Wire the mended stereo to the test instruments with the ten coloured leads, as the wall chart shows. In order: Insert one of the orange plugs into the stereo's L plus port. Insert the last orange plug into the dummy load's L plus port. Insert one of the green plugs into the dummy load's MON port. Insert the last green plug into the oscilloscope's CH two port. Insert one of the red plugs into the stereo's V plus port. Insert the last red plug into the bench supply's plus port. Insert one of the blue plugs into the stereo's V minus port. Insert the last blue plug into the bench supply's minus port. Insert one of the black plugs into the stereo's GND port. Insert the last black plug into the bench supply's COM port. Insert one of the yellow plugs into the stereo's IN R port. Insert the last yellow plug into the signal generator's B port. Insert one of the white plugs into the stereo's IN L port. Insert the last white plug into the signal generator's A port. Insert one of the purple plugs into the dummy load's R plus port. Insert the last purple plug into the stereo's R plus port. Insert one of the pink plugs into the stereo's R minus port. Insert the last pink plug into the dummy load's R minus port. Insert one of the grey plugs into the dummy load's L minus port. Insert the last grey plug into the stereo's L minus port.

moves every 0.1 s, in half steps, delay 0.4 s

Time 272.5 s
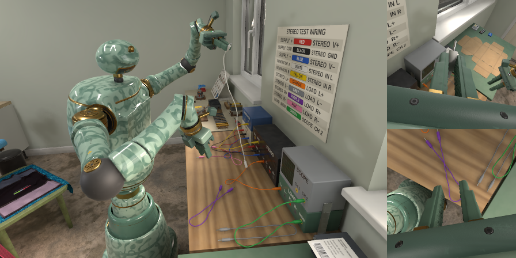C524 R505602424530591528568501427022e446572353 L534523494551538423417500445010e487549591

L478600548520482518500
L474602550521480519500
L473602551520480520500
L477600551520478520500
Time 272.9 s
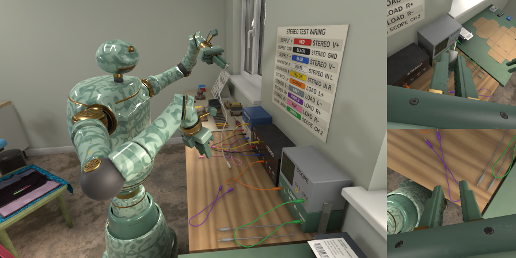C524 R505602424530591528568501427022e446572353 L533541503554549431421500438010e482554598

L482600550520478520500
L491602549517476520500
L498600546514476520500
L506596543511476519500e493512505
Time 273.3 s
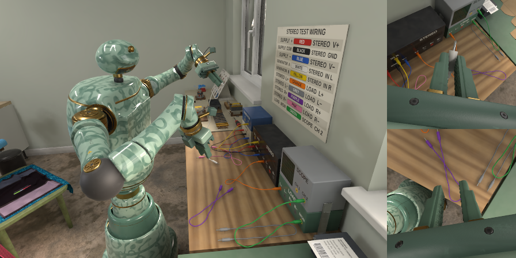C524 R505602424530591528568501427022e446572353 L527567516555567450433500426010e473559606

L514594540510476517500
L521592536508476514500
L529590533507476513500
L535588532505474511500
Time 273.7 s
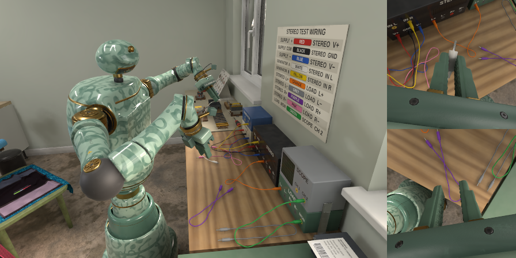C524 R505602424530591528568500427022e446572353 L526586525552578466445500417010e471563608

L541588530505474511500
L551588527504474509500
L557586525502474506500
L565580522501476504500
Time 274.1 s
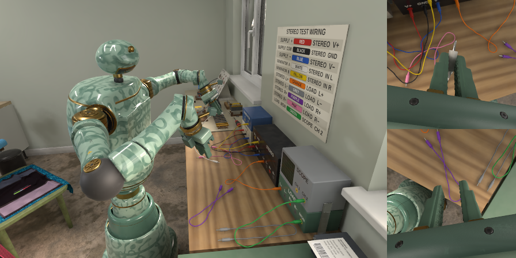C524 R505602424530591528568500427022e446572353 L532609533547586481463500407010e473568607

L570574519502478503500
L572564515501480502500
L567554511500484500500
L553544509500488500500
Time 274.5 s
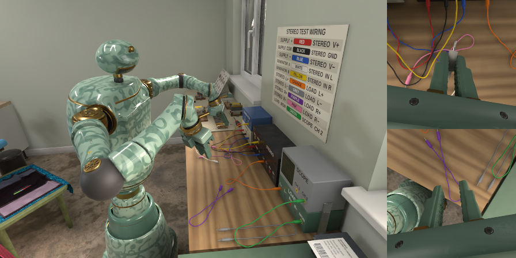C524 R505602424530591528568500427022e446572353 L542626538543590491480500402010e477573604

L540536508500488500500
L536532506500488500500
L538530505500490500500
L541528505498492501500
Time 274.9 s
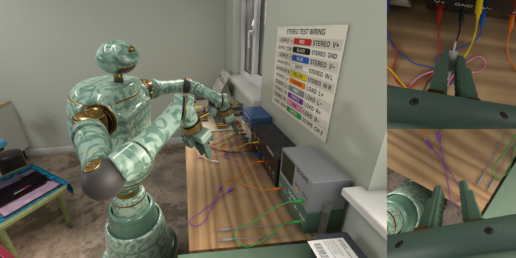C524 R505602424530591528568500427022e446572353 L557641542541591498494500400010e485579596

L539522506499494498500e519506472
L525512504
hold
L499498498500500500500
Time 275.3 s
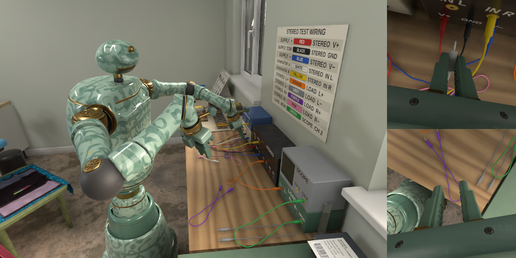C524 R505602424530591528568500427022e446572353 L567650544540592502504501400010e491584588

hold
L501498502
L510494507498500501500
L517492513
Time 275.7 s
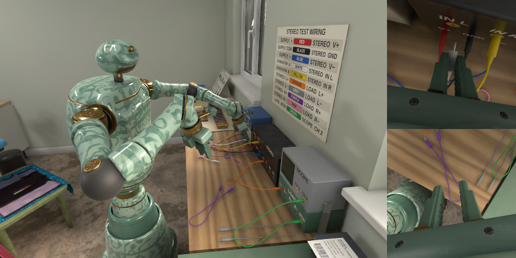C524 R505602424530591528568500427022e446572353 L571652544541591503505500400010e492584585

L520494510
L518496504
L520498503
L521498502
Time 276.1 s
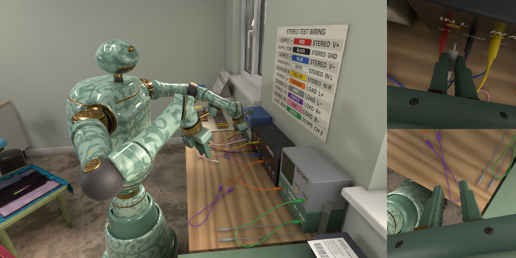C524 R505602424530591528568500427022e446572353 L572652545540591502506500400010e493584585

L529498499
L532500499
L527498500
hold
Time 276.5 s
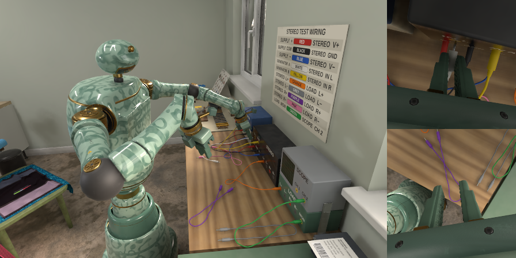C524 R505602424530591528568500427022e446572353 L576651547540592502506500400010e494584583

hold
L507498500
L499498498
L498498497
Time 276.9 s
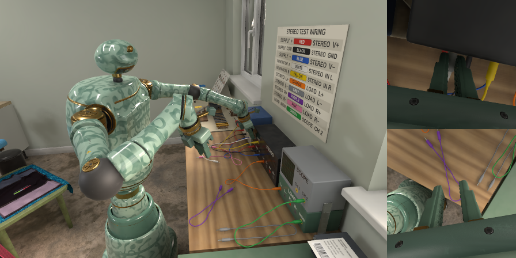C524 R505601424530591528568500427022e446572353 L579651547538592502506500400010e496585579

L498498497
hold
hold
hold
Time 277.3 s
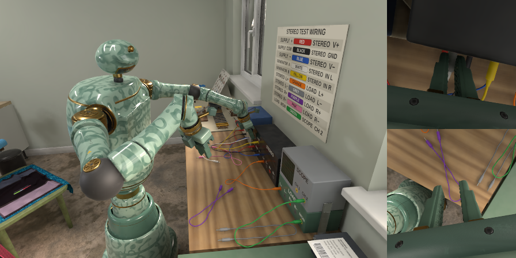C524 R505602424530591528568500427022e446572353 L579651547539592503506500400010e496585580

R495508479500506500500
R492518454500514500500
R490530428500522500500
R488538411500526500500
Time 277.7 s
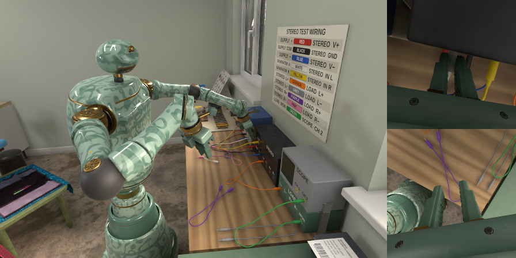C524 R505602424530591528568500427022e446572353 L579651547540592503506500400010e495585580

R485542400500528500500
R484542396499530498500
R484542396499532498500
R484544396498532501500
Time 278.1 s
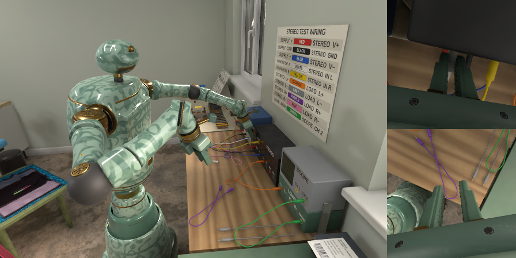C524 R504607412533591524559501419022e433573348 L579651547540591502506500400010e495585580

R484544396498530501500
R484542396499530498500
R483542394499530498500
R483544394498532501500
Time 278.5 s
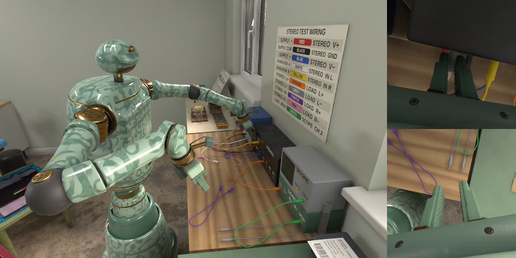C524 R501615393537591518542501409022e419573345 L579651547540591502506500400010e495585580

R483544397498532501500
R484542398499530498500
R484540398499530498500
R483538404497528500500
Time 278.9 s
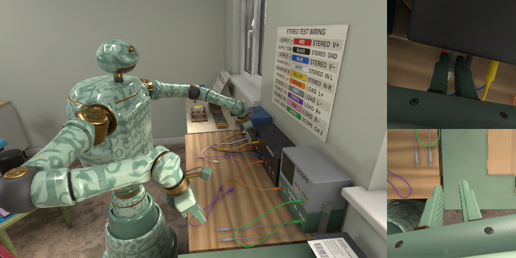C524 R498625371540591509520501402022e407570345 L579651547540591502506500400010e495585580

R485532424498522501500
R491522450500516500500
R495510476
R497502492
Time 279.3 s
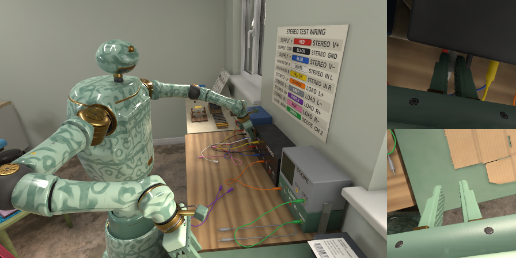C524 R495634348541591499497501400022e402568345 L579651547540591502506500400010e495585580

hold
hold
hold
L498498497e497516500
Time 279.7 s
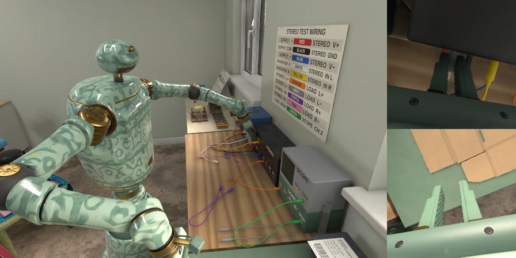C524 R493639337540591494485500401022e401568345 L579651547540591503506500400010e495585580

Le493534497
Le489542495
Le490544493
L498500497e489546488
Le490546485
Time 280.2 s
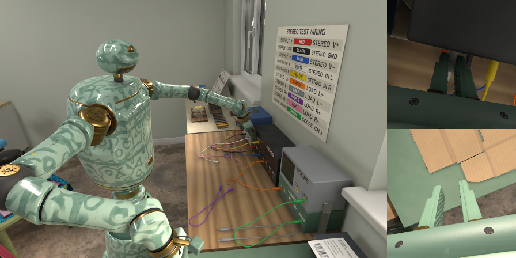C524 R493639337540591494485500401022e401568345 L579651547540591503506500400010e495586580

Le490546483
Le491546477
Le490544473
L497500495e491542470
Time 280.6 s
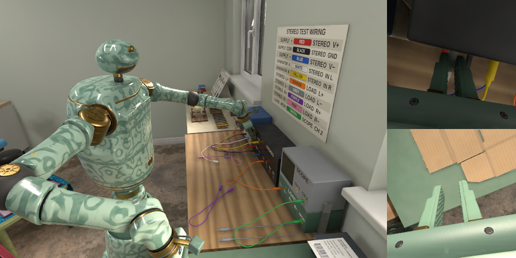C524 R493639337540591494485500401022e401568345 L580651547541591503506500400010e493595579

Le492542464
L497502495500502503500e492540461
L495502496e494532465
Le496518481
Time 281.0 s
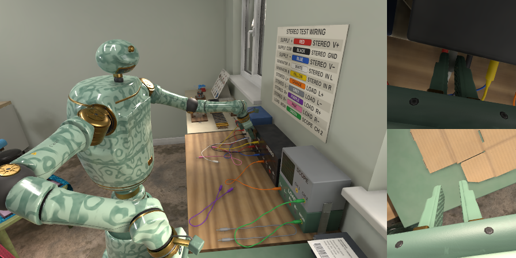C524 R493639337540591494485500401022e401568345 L580651547541591503506500400010e490604575

hold
hold
L498498501500500500500
hold
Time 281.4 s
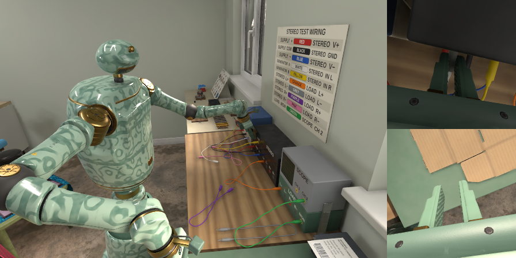C524 R493639337540591494485500401022e401568345 L580651547541591503506500400010e489612568

hold
L499498498
L499498498500500500513
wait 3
L498498501
L486488498498500501500
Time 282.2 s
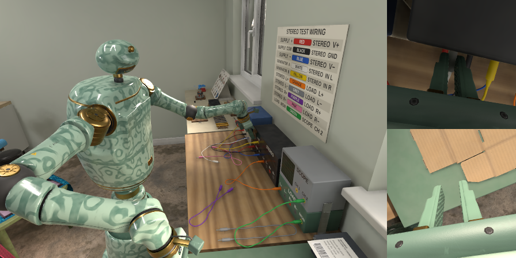C524 R493639337540591494485500401022e401568345 L580650547541591503506500400023e488613567

L471478494498502501500
L453476487500506500500
L438484478501512502500
L425500470501516502500
L414514463500520500500
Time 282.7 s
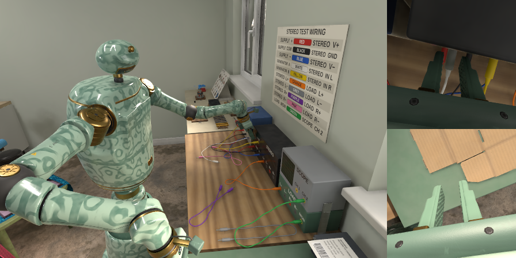C524 R493639336540591494485500401022e401568345 L578649546541591502506500400023e487614568

L408520458498522501500
L406520459498522501500
L406522459498522501500
L405522457501524502500
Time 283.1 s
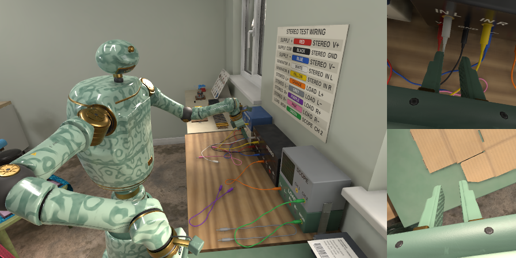C524 R493639336540591494485500401022e401568345 L566647542541591500498500400023e481618573

L405522457501524502500
L408522458498522501500
L417528463498520501500
L431536468500518503500
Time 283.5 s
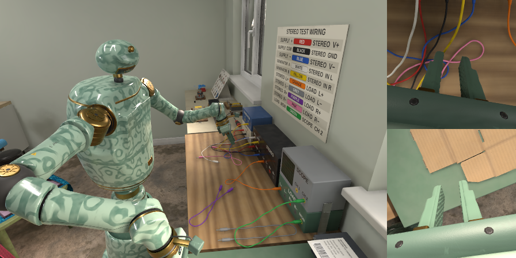C524 R493639337540591494485500401022e401568345 L544652532540591492480500402023e466625581

L456540480500512500500
L479538491500506500500
L490522497
L497506500
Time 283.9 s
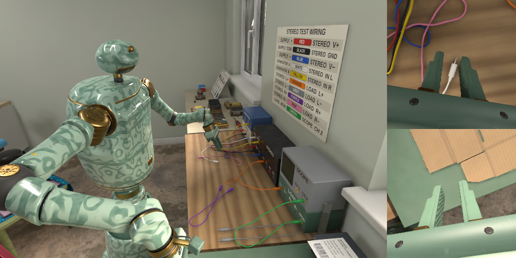C524 R493639337540591494485500401022e401568345 L525657524539591486465500406023e457628584

hold
hold
L503514505
L504530509
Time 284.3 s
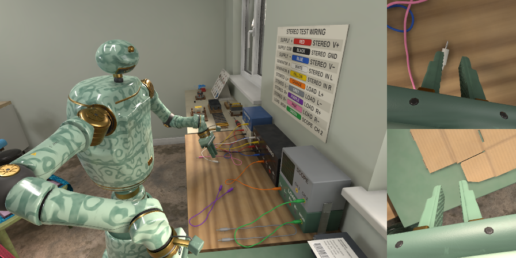C524 R493639337540591494485500401022e401568345 L521663522538591484461500408023e454630584

L504536509500502500500
L503534508
L502532506
L500530503
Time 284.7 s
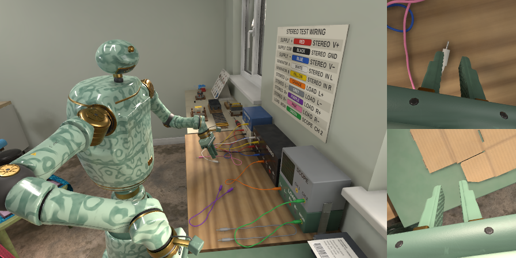C524 R493639336540591494485500401022e401568345 L521666523538591484461500408023e453630585

L499518498
hold
hold
L500498500500500500477
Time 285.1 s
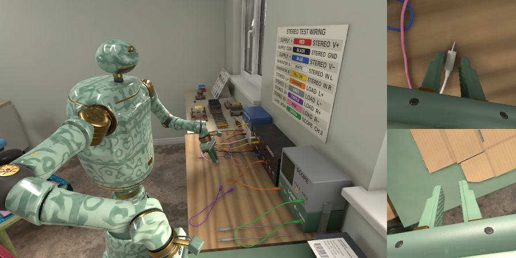C524 R493639337540591494485500401022e401568345 L522673524538591484460500408023e451630585

hold
hold
hold
hold
hold
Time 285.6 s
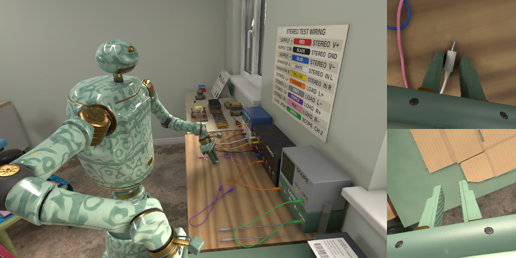C524 R493639336540591494485500401022e401568345 L522675524538591484460500408018e450631584

L497478502
L495456503
L497442507
L501434512
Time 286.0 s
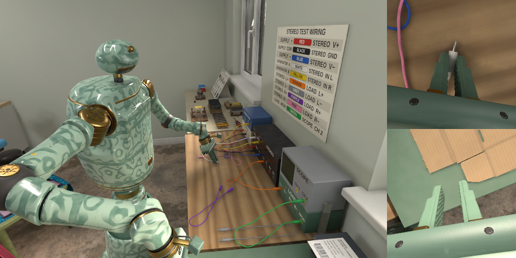C524 R493639337540591494485500401022e401568345 L522674524538591484460500408010e450631584

L510426525500496500500
L521420539500492500500
L531416554498490501500e528460529
L537418565500488500500
